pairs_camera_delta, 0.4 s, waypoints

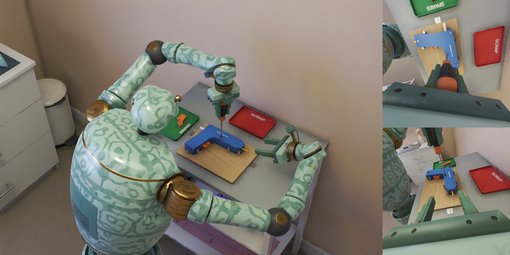R 268 71 1914, -73 -9 67, 59 -56 58, 56. L 118 -58 1936, 0 72 70, 89 -32 32, 29. Base. Camera 1514, 0 -71 -70

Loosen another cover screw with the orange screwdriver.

R: position x=+1 y=-1 z=+0 | L: position x=+3 y=+2 z=+5 rotation rx=+0.2 ry=-40.9 rz=-39.5 grip=-29 | base forward=+0 left=+0 turn_left=+0.0
